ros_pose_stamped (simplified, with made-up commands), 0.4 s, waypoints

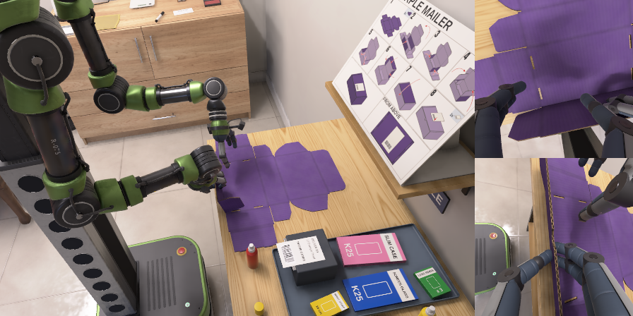R 366 -34 46, 41 45 -80, 90 -6 43, 0, tips 0 -8 144, 12 6 146, -12 5 145. L 429 67 78, 15 -8 -99, -35 -94 2, 92, tips 0 50 145, 12 -50 147, -12 -67 147. Base. Camera 328 -877 945, 10 72 -68, 98 -20 -8
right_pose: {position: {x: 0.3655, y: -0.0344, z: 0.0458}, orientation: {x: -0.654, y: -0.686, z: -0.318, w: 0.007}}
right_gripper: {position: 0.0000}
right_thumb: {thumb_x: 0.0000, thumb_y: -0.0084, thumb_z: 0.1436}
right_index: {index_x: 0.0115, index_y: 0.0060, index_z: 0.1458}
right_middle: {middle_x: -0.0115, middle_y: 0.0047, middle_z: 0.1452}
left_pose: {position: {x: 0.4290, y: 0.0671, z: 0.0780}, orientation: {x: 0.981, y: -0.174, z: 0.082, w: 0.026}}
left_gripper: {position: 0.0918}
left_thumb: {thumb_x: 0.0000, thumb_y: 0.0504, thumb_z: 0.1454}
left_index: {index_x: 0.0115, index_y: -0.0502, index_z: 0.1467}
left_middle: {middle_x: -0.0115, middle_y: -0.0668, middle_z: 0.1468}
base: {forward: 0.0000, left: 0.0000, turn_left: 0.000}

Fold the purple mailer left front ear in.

right_pose: {position: {x: 0.3656, y: -0.0342, z: 0.0432}, orientation: {x: -0.654, y: -0.687, z: -0.317, w: 0.007}}
right_thumb: {thumb_x: 0.0000, thumb_y: 0.0133, thumb_z: 0.1317}
right_index: {index_x: 0.0115, index_y: -0.0132, index_z: 0.1355}
right_middle: {middle_x: -0.0115, middle_y: -0.0123, middle_z: 0.1360}
left_pose: {position: {x: 0.3672, y: 0.1439, z: 0.0753}, orientation: {x: 0.920, y: -0.368, z: 0.132, w: -0.017}}
left_gripper: {position: 0.0679}
left_thumb: {thumb_x: 0.0000, thumb_y: 0.0349, thumb_z: 0.1454}
left_index: {index_x: 0.0115, index_y: -0.0361, index_z: 0.1467}
left_middle: {middle_x: -0.0115, middle_y: -0.0674, middle_z: 0.1468}
base: {forward: 0.0002, left: -0.0001, turn_left: 0.000}
